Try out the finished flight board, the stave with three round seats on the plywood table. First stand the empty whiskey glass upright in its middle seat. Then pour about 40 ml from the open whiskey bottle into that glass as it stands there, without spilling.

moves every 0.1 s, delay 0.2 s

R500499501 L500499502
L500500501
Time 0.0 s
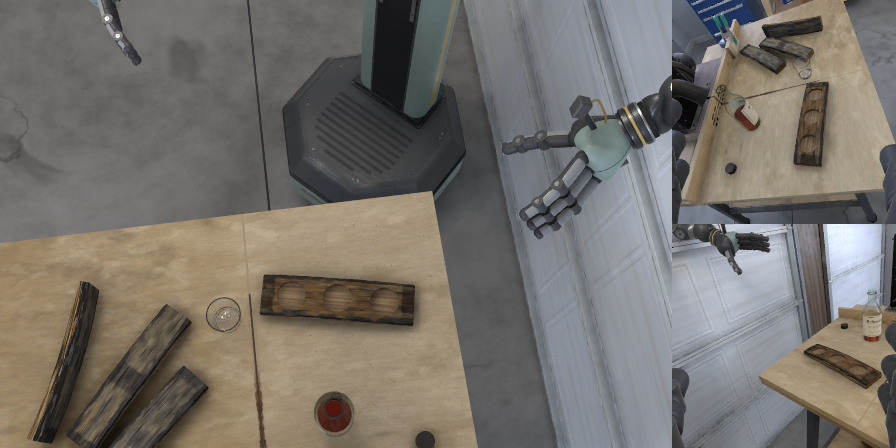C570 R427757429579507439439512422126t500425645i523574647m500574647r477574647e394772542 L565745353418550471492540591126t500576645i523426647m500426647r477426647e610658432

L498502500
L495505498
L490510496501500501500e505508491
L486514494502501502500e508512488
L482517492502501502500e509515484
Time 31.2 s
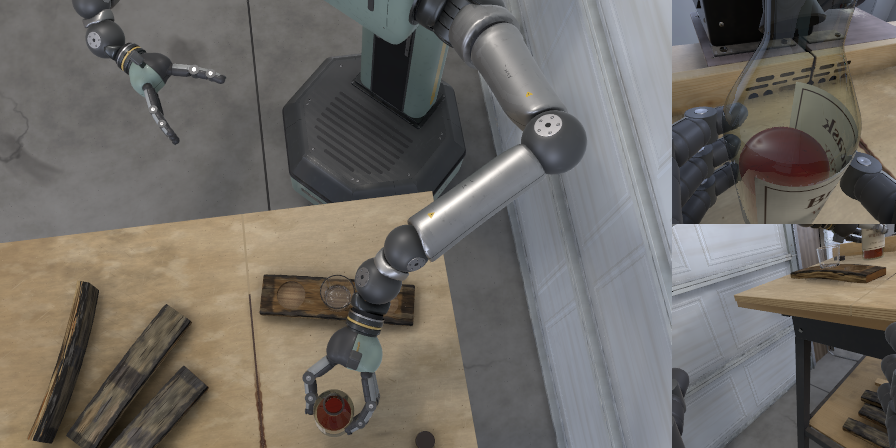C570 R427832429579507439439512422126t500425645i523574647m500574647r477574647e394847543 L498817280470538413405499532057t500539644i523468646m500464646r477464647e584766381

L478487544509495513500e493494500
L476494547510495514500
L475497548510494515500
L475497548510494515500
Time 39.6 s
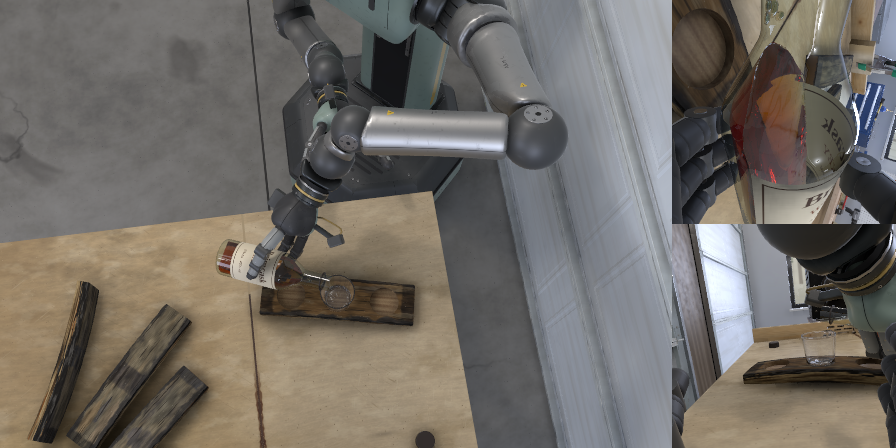C570 R502818389517480403402504482126t500425645i523574647m500574647r477574647e471883515 L466819342448550431471414459057t500538644i523467647m500463647r477463647e574763380

L501497502501500504500e506499502
L501497502501500504500e507499502
L500497502501500504500
L500495502501500504500
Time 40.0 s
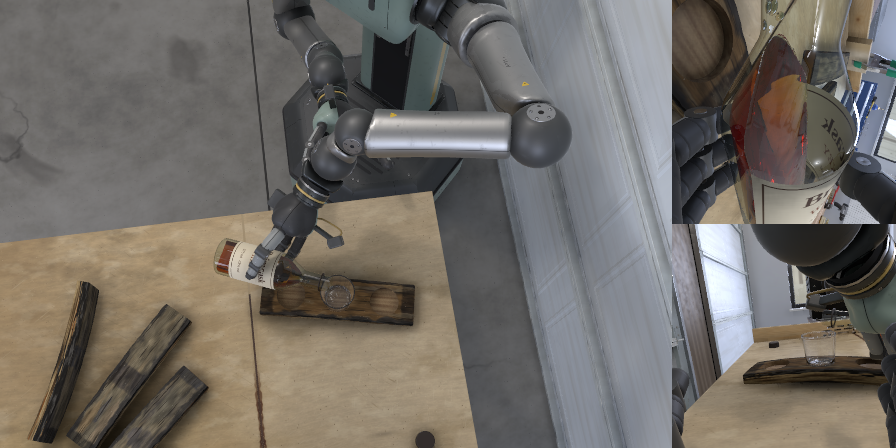C570 R502818389517480403402504482126t500425645i523574647m500574647r477574647e471884514 L466819342445549432475413457057t500538644i523467647m500463647r477463647e577762381

L500495502501500503500
L500494502
L500495502500500502500
L500496502
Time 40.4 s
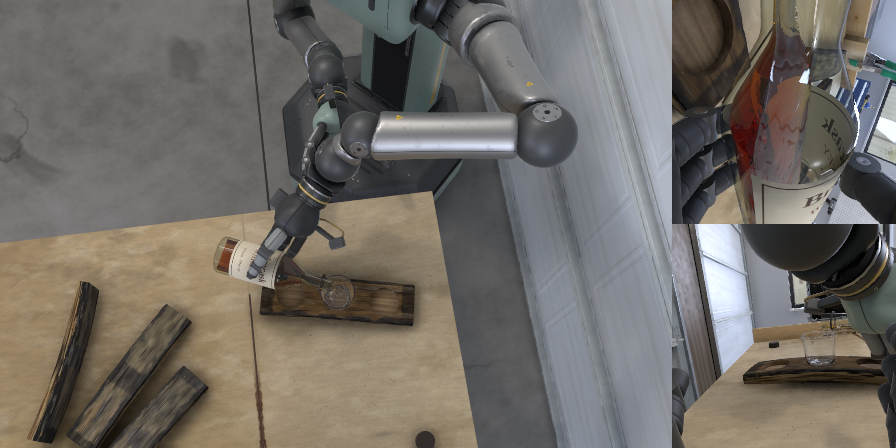C570 R502818389517480403402504482126t500425645i523574647m500574647r477574647e471884514 L466818342443547433480413456057t500538644i523467647m500463647r477463647e579763381

R500499502 L501497502
hold
L500497502
hold
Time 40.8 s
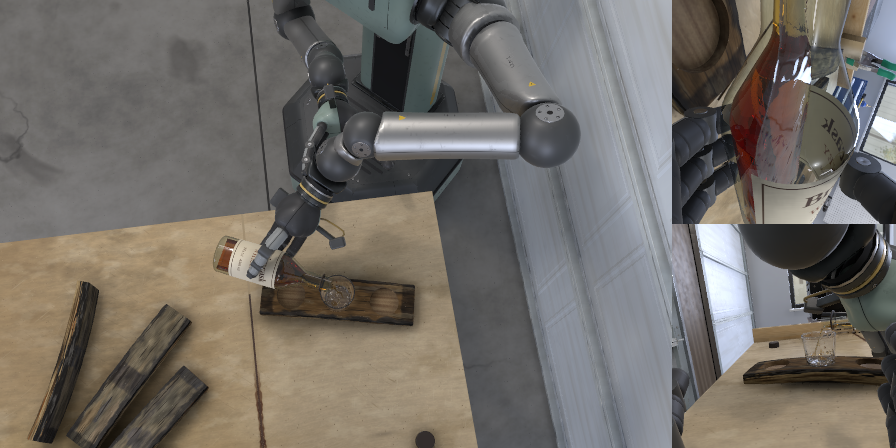C570 R502818389517480403402504482126t500425645i523574647m500574647r477574647e471884514 L466818342442546433481412456057t500538644i523467647m500463647r477463647e579763381

L500497502500500501500
hold
hold
hold
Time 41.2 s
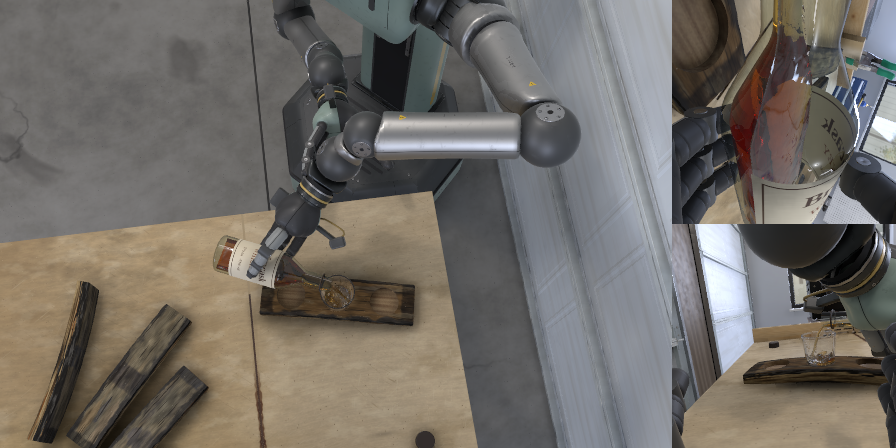C570 R502818389517480403402504482126t500425645i523574647m500574647r477574647e471884515 L466817342442546433482412456057t500538644i523467647m500463647r477463647e580764381

hold
hold
hold
hold
